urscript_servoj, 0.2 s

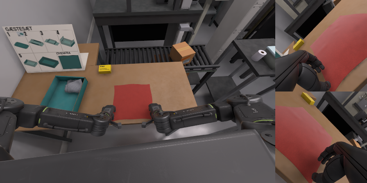R joints 39 45 -101 125 -7 -81 99, 329 -115 827, 2 0 -100, 100 0 2, 30, tips 12 18 104, 18 60 105, 4 61 105, -10 61 102, -23 63 92. L joints 59 41 -120 123 -2 -73 107, 347 107 828, 2 -1 -100, -99 14 -2, 31, tips 13 -18 104, 17 -61 106, 3 -61 106, -10 -61 102, -24 -63 92. Torso joints 818. Base. Head -7 60. Camera 119 -8 1471, 49 -6 -87, -12 -99 0
servoj([0.6859, 0.7793, -1.7617, 2.1809, -0.1206, -1.4150, 1.7265]) # right
rq_move(160) # right
set_thumb([0.012, 0.018, 0.104]) # right
set_index([0.018, 0.060, 0.105]) # right
set_middle([0.004, 0.061, 0.105]) # right
set_ring([-0.010, 0.061, 0.102]) # right
set_little([-0.023, 0.063, 0.092]) # right
servoj([1.0303, 0.7132, -2.1001, 2.1488, -0.0384, -1.2807, 1.8629]) # left
rq_move(158) # left
set_thumb([0.013, -0.018, 0.104]) # left
set_index([0.017, -0.061, 0.106]) # left
set_middle([0.003, -0.061, 0.106]) # left
set_ring([-0.010, -0.061, 0.102]) # left
set_little([-0.024, -0.063, 0.092]) # left
set_torso([0.818])
set_base([0.000, 0.000, 0.0000])
set_head([-0.1194, 1.0499])

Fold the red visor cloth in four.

servoj([0.6874, 0.7796, -1.7737, 2.1662, -0.1300, -1.3794, 1.7106]) # right
set_thumb([0.013, 0.019, 0.104]) # right
set_index([0.017, 0.060, 0.105]) # right
servoj([1.0169, 0.7010, -2.1001, 2.1324, -0.0469, -1.2802, 1.8690]) # left
rq_move(157) # left
set_thumb([0.012, -0.017, 0.105]) # left
set_middle([0.003, -0.062, 0.106]) # left
set_little([-0.023, -0.063, 0.092]) # left
set_base([0.000, 0.000, 0.0001])
